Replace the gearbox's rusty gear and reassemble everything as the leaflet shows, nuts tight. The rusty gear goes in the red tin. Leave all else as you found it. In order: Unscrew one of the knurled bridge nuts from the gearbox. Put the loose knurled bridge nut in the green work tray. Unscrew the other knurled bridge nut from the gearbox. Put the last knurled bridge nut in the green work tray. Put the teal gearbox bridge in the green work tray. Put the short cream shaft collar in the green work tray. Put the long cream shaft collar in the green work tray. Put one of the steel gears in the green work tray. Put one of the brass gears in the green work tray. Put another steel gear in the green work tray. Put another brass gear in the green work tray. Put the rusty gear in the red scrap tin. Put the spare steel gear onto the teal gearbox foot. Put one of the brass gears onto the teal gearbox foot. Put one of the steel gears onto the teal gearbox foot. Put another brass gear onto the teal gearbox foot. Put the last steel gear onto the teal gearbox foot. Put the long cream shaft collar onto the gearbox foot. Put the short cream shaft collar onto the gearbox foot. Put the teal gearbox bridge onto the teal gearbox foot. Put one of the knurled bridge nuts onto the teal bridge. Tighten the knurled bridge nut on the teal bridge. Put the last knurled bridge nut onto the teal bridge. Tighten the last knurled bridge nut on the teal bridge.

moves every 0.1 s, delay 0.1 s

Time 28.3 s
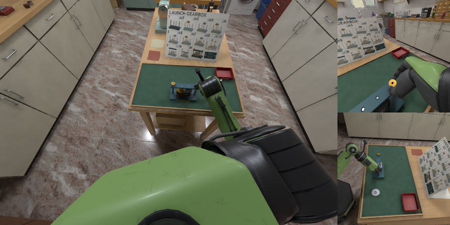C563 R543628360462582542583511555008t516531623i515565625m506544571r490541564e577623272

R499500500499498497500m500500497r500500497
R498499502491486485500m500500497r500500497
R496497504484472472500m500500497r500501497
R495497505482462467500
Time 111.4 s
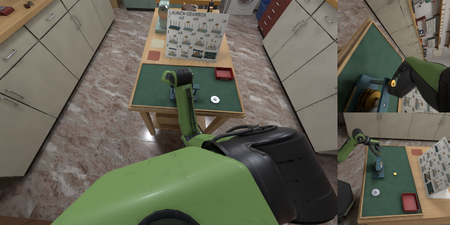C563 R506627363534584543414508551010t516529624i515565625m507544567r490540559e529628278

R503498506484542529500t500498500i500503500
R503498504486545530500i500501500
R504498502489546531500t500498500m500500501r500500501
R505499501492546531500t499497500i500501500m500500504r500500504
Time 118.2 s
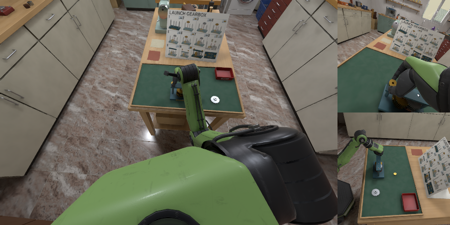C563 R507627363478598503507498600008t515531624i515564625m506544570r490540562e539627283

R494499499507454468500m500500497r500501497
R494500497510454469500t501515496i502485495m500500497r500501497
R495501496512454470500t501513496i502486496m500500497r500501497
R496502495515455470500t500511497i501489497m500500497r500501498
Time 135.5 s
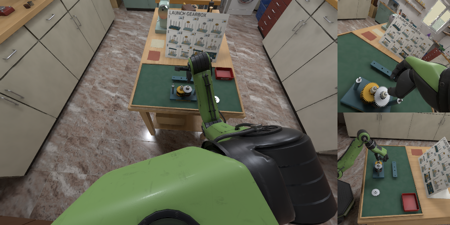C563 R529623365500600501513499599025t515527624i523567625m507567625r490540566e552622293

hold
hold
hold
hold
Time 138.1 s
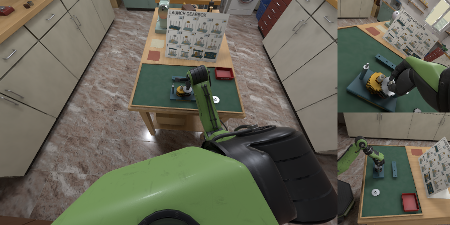C563 R529633362500600500511500599008t516536624i524559625m506558625r490540562e555626283

R501480500500502500500t500511497r500501497
R511479504500507500500t500512496i499494498r500501497
R523483509500513500500
R539491515500521500500r500501498
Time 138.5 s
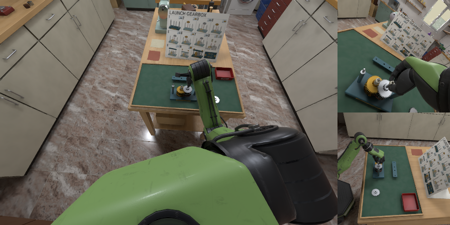C563 R531626362500600500515500599007t516536624i524559625m507558625r490541558e555624288

R553498520500527500500
R560501522500530500500
R561500523500531500500m499494497r500501499
R561500522500530500500
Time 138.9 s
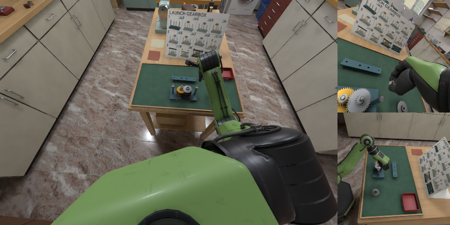C563 R550624370500600500550500587007t516537624i524559625m507558625r490542556e567617295

R559503521500527499500
R548517517501519499500
R534534511501510499500
R518550505500500499500
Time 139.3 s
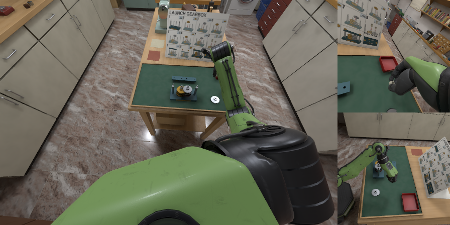C563 R573626380500600500578501562007t516537624i524559625m506558625r490543555e576609300

R506556501500493499500
R500549499501491500500
R499536498501492500500
R499523499500495500500
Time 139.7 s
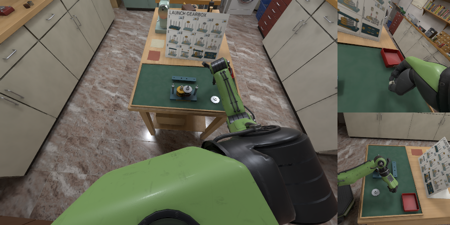C563 R578647381500600500575500566007t516537624i524559625m506558625r490543555e577613293

R499514499500497500500t499508497i499495498m500496498
R499507500t500503499i500498499m500499499
Rt500499500i500501500m500501500
Rt500498500i500503500m500502500
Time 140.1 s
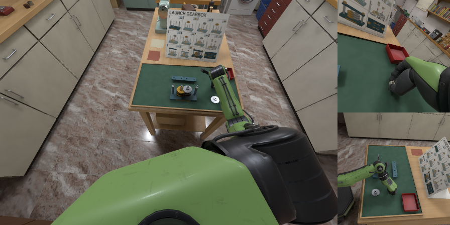C563 R578654381500600500572500570007t516536624i524559625m506558625r490543555e577615291

Rt500497500i500503500m500503500
Rt500496500i500504500m500504500
Rt500491500i500506500m500507500r500498505
Rt499491500r500497506
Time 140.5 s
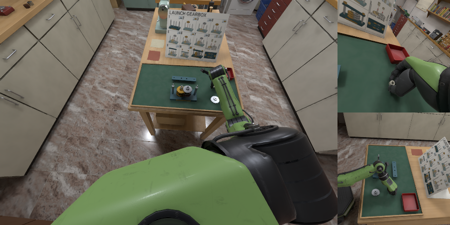C563 R578654381500600500572500570014t516533624i524563625m506562625r490543555e577615291

Rt499492500r500498506
R500499500t499498500r500500506
R500493500500501500500m501500500
R500485500500503500500t500502500r500500503
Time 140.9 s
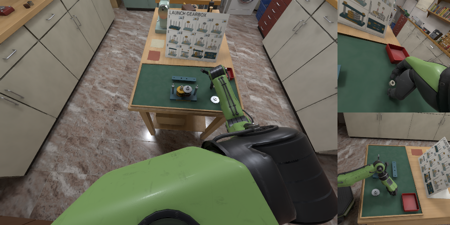C563 R578654381500600500572500570028t515524624i524567625m506567625r490540563e577615291

R500474500500505500500
R500464500500507500500
R500452500500508500500
R497446499500507500500
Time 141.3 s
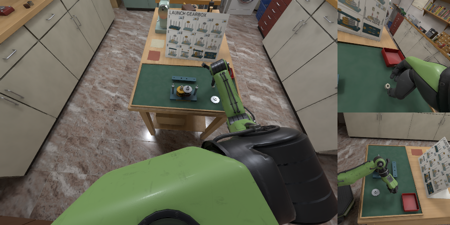C563 R578644381500600500576500565026t515526624i524567625m507567625r490540566e578612294

R482452494500499500500
R465464489499489500500
R448481484499478500500
R437494481500470500500
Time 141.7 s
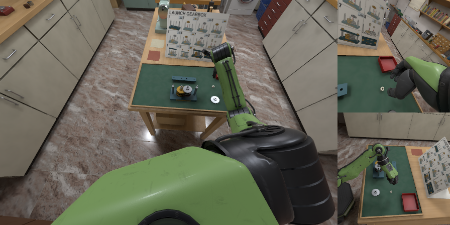C563 R571625378500600500576500566026t515526624i524567625m507567625r490540566e576609300

R432501479500466500500
R431501479499465500500
R430501480499465500500
R432501481500467501500
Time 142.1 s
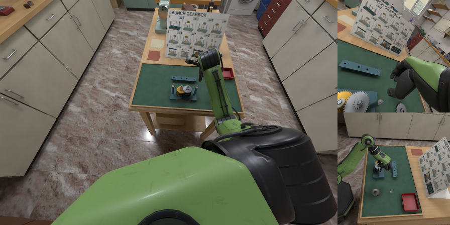C563 R544623370501600500538500592026t515526624i524567625m507567625r490540566e564618294

R444501484500473501500
R460501488500481501500
R478501494499490500500
R491501498499496500500
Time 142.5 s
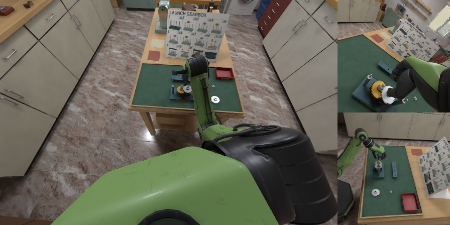C563 R523623363500600501500499600026t515526624i524567625m507567625r490540566e547624290

hold
hold
hold
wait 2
R500509500
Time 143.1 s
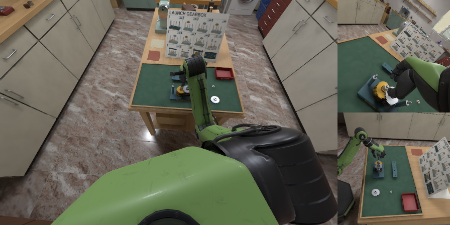C563 R520623362500600500497500600026t515526624i524567625m507567625r490540566e545624290

R500518500
R500522500500499500500
R500522500
R500517500
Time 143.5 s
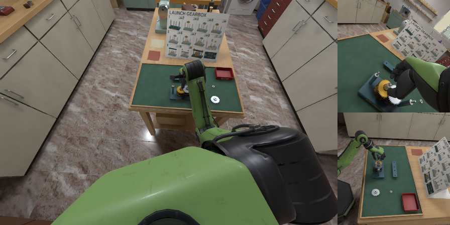C563 R520629362500600499496501600026t515526624i524567625m507567625r490540566e546626286

R500511500t500503500i500497500m500496500
R500505500i500496500
Rt500503500i500496500m500495500
Rt500503500i500496500m500495500
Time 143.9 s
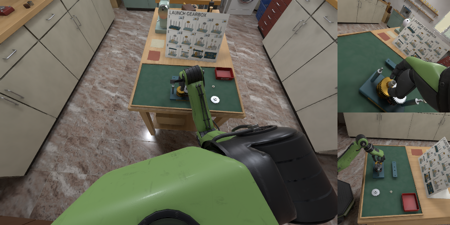C563 R520634362500600500496500600021t515528624i524565625m507564625r490540566e547627283

Ri500496500m500495500
Rt500503500i500496500m500495500
Rt500503500i500496500m499500500
Rt500503500i500501500
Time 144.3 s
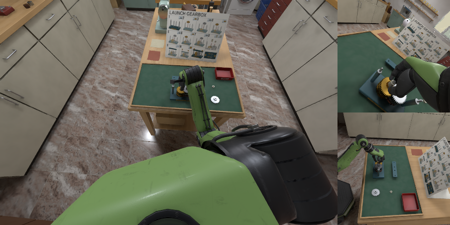C563 R520634362500600500496500600014t515531624i524561625m507559626r490540566e547627283

Rt500503501i500501500
Rt500503501m500501500
Rt500504500
Rt500504500
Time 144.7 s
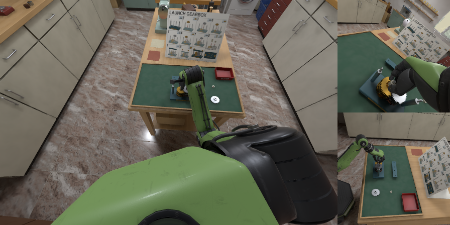C563 R520634362500600500496500600011t515535625i524561625m506561626r490540566e547627283

R499497500t500505498i499497499m500497499
R499492500t500509497i499494499m500494498r500500497
R500481500t501512495i499492498m500493497
R499472502501501500500i499494498r500500497
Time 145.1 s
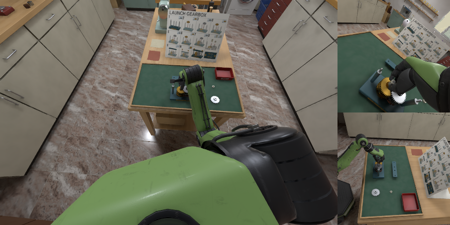C563 R520633362500600500496500600008t515537624i524560625m506560625r490540565e546627283

R495473511501500500500t501512496i499494498m500494498r500500497
R490481522500498500500m500494498r500500497
R482491538499495500500r500500497
R476498551500493500500
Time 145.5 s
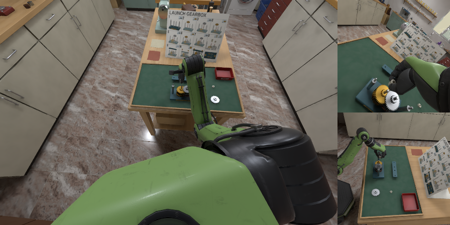C563 R518623367500600500495500600006t516538624i524559625m506559625r490540561e543623292

R473501557500493500500r500501497
R473501558501493500500
R474500558501494500500
R475504555501495500500i498493498r500501499
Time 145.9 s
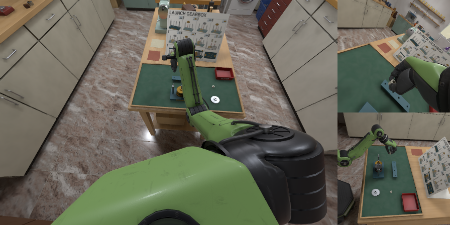C563 R507622389500600499485501599006t516538624i524559625m506559625r490541557e533612307

R479518544501496500500
R486536530501497500500
R493550515r499501499
R498556505
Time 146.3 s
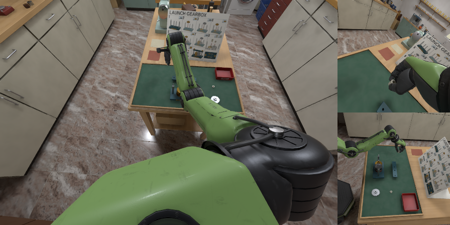C563 R498630407501600499479502598006t516538624i524559626m506559625r490542556e526600317

R500549500
R500536499
R500523500501500500500
R501515499501500500500t500508497i499495498m500495498
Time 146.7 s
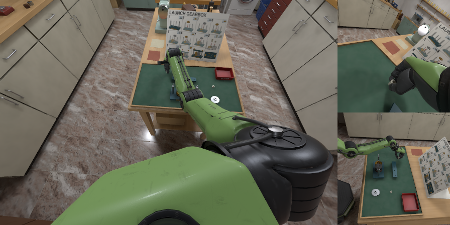C563 R498649409500600499478501598006t516538624i524559626m506559625r489543556e526602316

R501506500t500503499i500498499m500498499
Rt500499500i500501500m500501500
R500500500t500498500i500503500m500502500
Rt500497500i500504500m500504500
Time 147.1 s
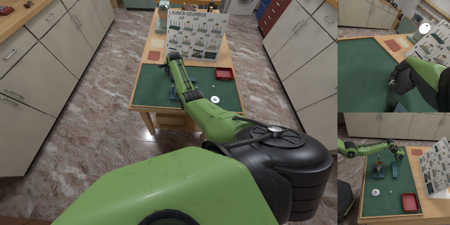C563 R498653409500600500478500598009t516536624i524560625m506560625r489543556e526602316

Rt500496500i500504500m500504500
Rt500492500i500506500m500507500r500498504
Ri500504500m500504500r500499505
Rr501499505
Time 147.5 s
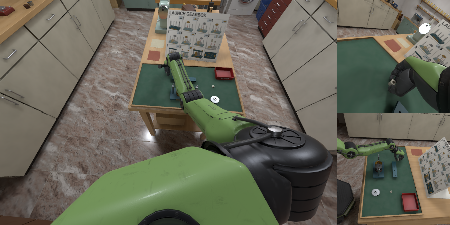C563 R498653409500600500478500598019t515531624i524565625m506565625r489542557e526603315

R500499500t500498500r501499506
R500493500
R500486500t500501500i500499500m500499500r500499504
R500476500t500506499i499497499m500497499r500500501
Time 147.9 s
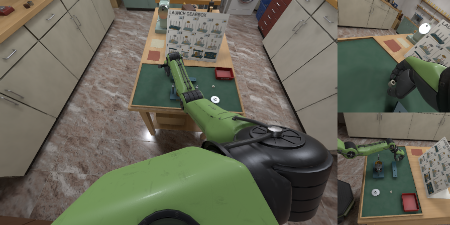C563 R498652409500600500478500598026t515527624i524568625m506567625r490540564e526603315

R500467500t499500500i499500500m500499500r500500501
R500455500t500499500i500499500
R501449497500501500500
R508454486500502500500
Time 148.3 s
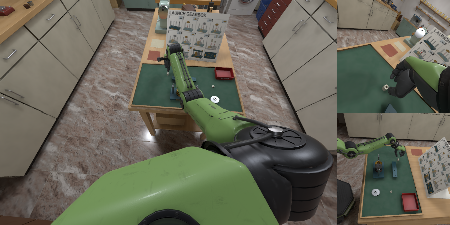C563 R498638409500600500478500598023t515529624i523566625m506566625r490540566e526602316

R518465472500504500500
R528481458499507500500
R534493448499509500500
R536501444499510500500
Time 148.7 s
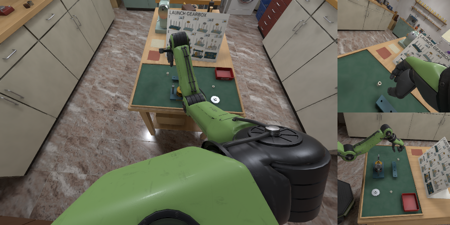C563 R505623398500600501484499599023t515528624i524565625m506566625r490540566e531607312

R536502443499511500500
R536501444499513500500
R535501447499513500500
R528501457498511499500
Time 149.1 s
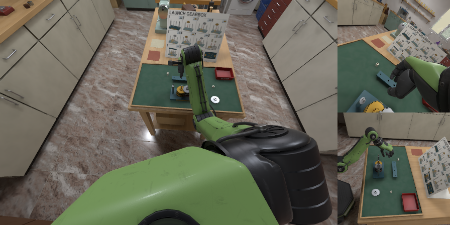C563 R520623375499600501500499600023t515528624i524565625m506566625r490540566e544620297

R520502469498508499500
R511501484499505500500
hold
hold
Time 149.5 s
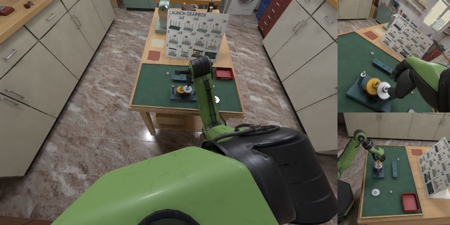C563 R529623362500600501513499599023t515528624i524565625m506566625r490540566e553624289

hold
hold
hold
hold
R500511500500499500500
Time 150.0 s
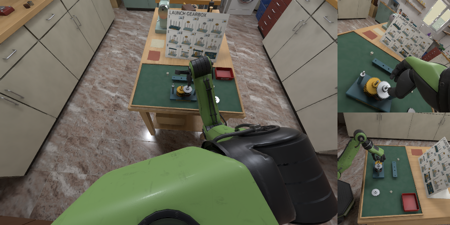C563 R529623362500600500513500599023t515528624i524565625m506566625r490540566e553623289

R499521500500498500500
R500527500500498500500
R500526500500498500500
R500520500
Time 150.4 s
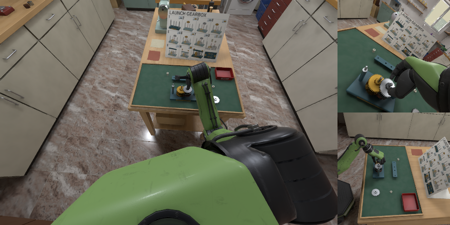C563 R530631362500600500511500599023t515528624i524565625m506566625r490540566e554625285

R499512500500499500500t500503500i500497500m500496500
R500505500t500504500i500496500m500495500
Ri500496500m500495500
R500501500t500504500i500496500
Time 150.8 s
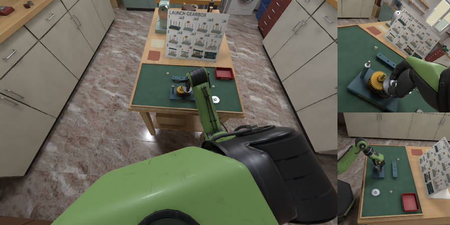C563 R529636362500600500510500600017t515530624i524562625m506563626r490540566e555627281

Ri500496500m500500499
Rt500499500i500495500
Rt500501500i500499500m500498500
Rt500506499i499498499m500495499r500500499
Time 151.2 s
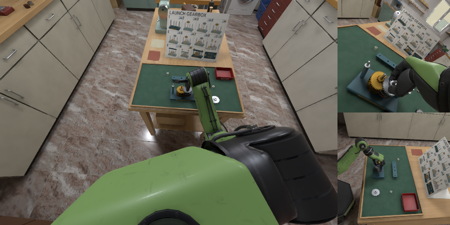C563 R529636362500600500510500600014t515531624i524559626m506563625r490540566e555627282

Rt501512497i499496498m500493498r500500497
Rt501514495i498494497m500493497
Rt501513496r500500497
Ri499493498m499492497r500500497
Rr500500497
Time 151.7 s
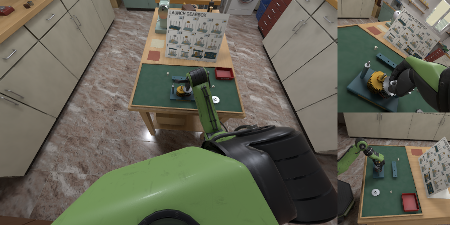C563 R529636362500600500510500600011t515534624i523559625m507561625r490540562e555627281

Rr500500497
hold
Rr500501497
hold
hold
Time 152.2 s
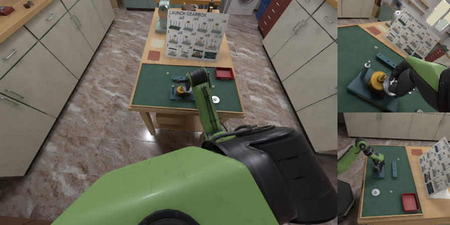C563 R529636362500600500510500600010t515534624i524558625m506560625r490541558e555627281

R500498499t500513496r500501499
R500493499
R500483500500501500500
R500475500500502500500r499501499
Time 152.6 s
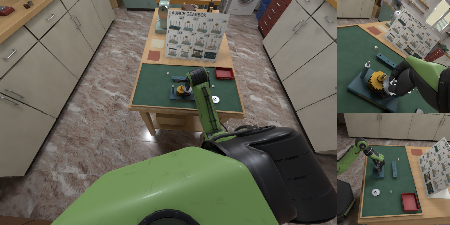C563 R529635361500600500510500600010t515534624i524558625m506561625r490542556e555626282

R500481499
R500491500
R500498500
hold
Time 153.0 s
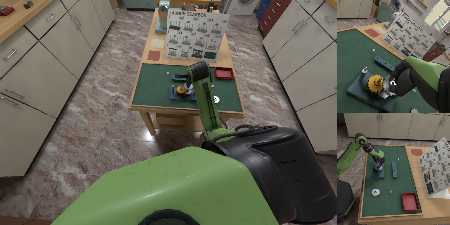C563 R529628362500600500512500599010t515534624i524558625m506561625r489543556e554625286

R500498499
R500493500
R502486500500502500500
R514483503500509500500
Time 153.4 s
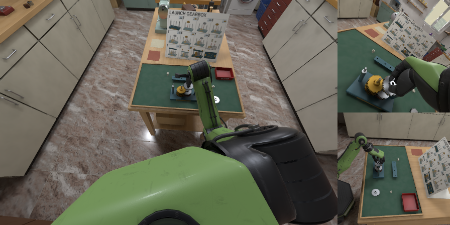C563 R529627362500600500512500599010t515534624i524558625m506561625r489543556e554625287

R530484506500517500500
R549491511500527500500
R562499514500533500500
R562511514500532500500
